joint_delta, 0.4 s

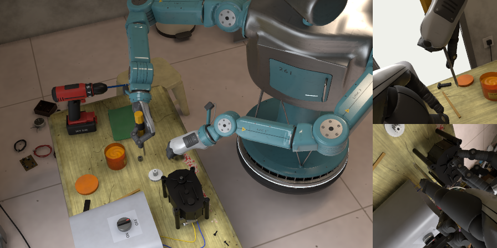R joints 44 83 -27 119 66 -32 -92, 642 -380 253, 92 -23 -33, 0 83 -56, 0, tips 77 84 83, 23 38 64, 4 34 62. L joints 96 -12 -93 73 34 -41 74, 556 -278 173, -6 -43 -90, -80 56 -21, 0, tips 16 -36 124, 16 -55 126, 6 -45 64. Torso joints 18. Camera 1331 166 1314, -59 -30 -75, -42 90 -3

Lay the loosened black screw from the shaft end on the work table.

R501501501501501499500500t487511497i500504493m501503494 L488500504553487462344501t501494498i501507497m500500500
